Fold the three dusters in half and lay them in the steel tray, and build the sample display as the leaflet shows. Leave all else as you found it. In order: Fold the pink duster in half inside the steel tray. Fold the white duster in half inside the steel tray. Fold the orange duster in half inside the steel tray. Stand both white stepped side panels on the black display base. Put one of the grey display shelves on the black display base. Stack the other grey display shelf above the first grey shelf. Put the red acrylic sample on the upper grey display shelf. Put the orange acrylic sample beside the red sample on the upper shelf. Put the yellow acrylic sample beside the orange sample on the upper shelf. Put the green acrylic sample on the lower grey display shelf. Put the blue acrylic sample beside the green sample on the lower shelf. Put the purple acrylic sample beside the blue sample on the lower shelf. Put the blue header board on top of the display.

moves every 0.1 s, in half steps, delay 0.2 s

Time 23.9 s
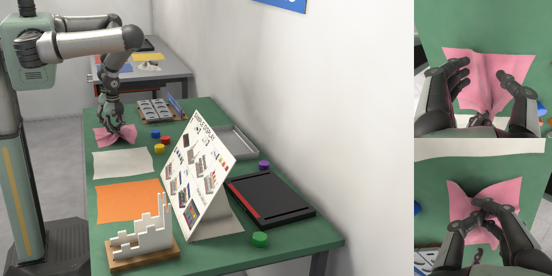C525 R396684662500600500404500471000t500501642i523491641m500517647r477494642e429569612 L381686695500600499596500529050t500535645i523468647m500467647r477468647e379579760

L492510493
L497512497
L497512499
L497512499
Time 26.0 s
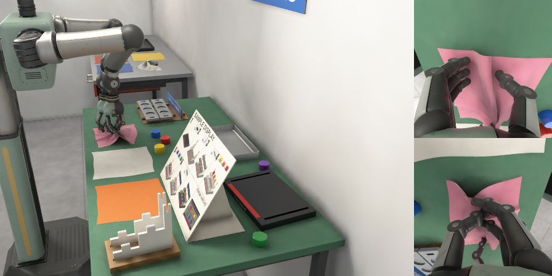C525 R396684662500600500404500471000t500501642i523491641m500517647r477494642e429569612 L379694693499600500596501529044t500531645i523470646m500469647r477470647e381585757

Lt500488500i500512500m500499500r500511500
Lt500495498i500502499m500505499r500502499
L503504501t500487495i500506498m500513498r500506498
Lt500480490i500511496m500519496r500510496
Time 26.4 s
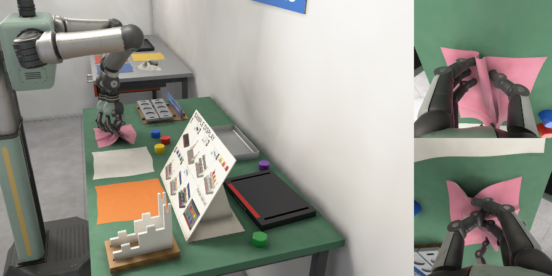C525 R396684662500600500404500471000t500501642i523491641m500517647r477494642e429569612 L379694693499600500596501529031t500518645i523482647m500469647r477484647e381585757

Lt500480491i500512497m500520496r500511497
hold
Lt500492497i500506498m500509498r500506498
Lt500495499i500504499m500507499r500504499
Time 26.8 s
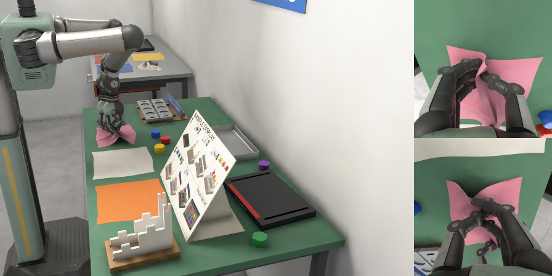C525 R396684662500600500404500471000t500501642i523491641m500517647r477494642e429569612 L379694693500600500596500529000t500501637i523491644m500485644r477493643e381586757

Lt500497500i500502500r500502500
Lt500499501i500500501m500506499r500500501
Lt500501502i500498502m500505500r500498502
Lt500503503i500497502m500503500r500497502
Lt500505503i500497502m500502500r500497502
Lt500505503
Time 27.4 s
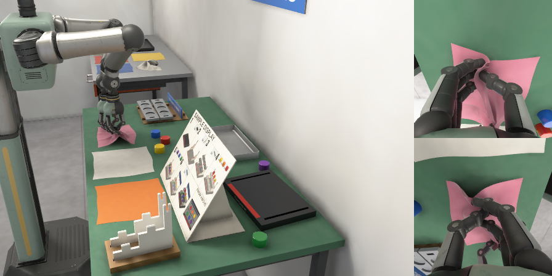C525 R396684662500600500404500471000t500501642i523491641m500517647r477494642e429569612 L379694693500600500596500529000t500502640i523494644m500486646r477495644e381585757

Lt500504502i500498501m500501500
Lt500504502m500500501r500498501
Li500498501
Lt500503501
Lt500499500i500499500m500501500r500501500
Lt500492497i500503499m500505499r500504499
